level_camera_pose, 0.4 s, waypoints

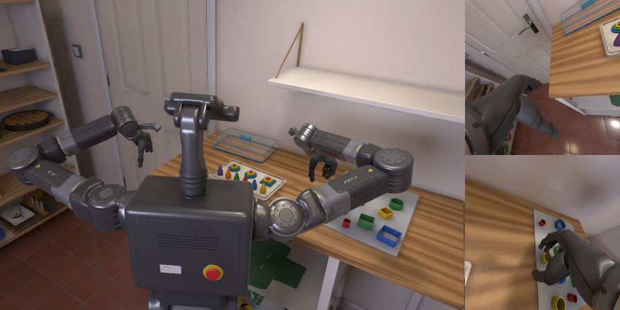R 347 669 1050, -1 100 0, 89 1 45, 49, tips 15 15 124, 24 78 125, 6 78 125, -10 40 66, -21 39 59. L -319 622 1091, 0 100 0, -8 0 -100, 96, tips 15 12 123, 21 -106 124, 4 -106 125, -13 -107 122, -28 -104 102. Base. Camera 758, 1 49 87, 100 -2 0
R587667512499600500589501545049t500500500i500500500m500500500r500500500l500500500 L420655523500600500492500400096t500500500i500500500m500500500r500500500l500500500 B500500500

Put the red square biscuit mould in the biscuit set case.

R627671513500600500583500556048
